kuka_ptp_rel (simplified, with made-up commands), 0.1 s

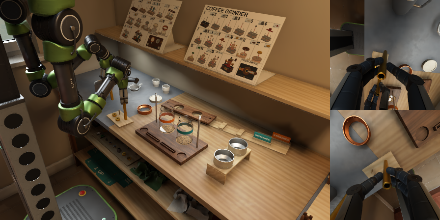R joints -18 -8 127 24 -86 146, 411 -69 951, 0 0 -100, -55 -84 0, 7, tips 0 -12 146, 12 11 147, -12 13 147. L joints -30 -2 133 -20 -95 -156, 418 68 1016, 0 0 -100, 100 4 0, 4, tips 0 10 145, 12 -12 146, -12 -11 146. Torso joints 678. Base. Camera -253 -1091 1623, 59 62 -52, 73 -68 0

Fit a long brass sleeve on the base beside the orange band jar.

R: GRIP(0.0)
R: SET_thumb({thumb_x 0.0, thumb_y 2.9, thumb_z -0.8})
R: SET_index({index_x 0.0, index_y -2.4, index_z -0.7})
R: SET_middle({middle_x 0.0, middle_y 1.3, middle_z -0.2})
L: GRIP(0.0)
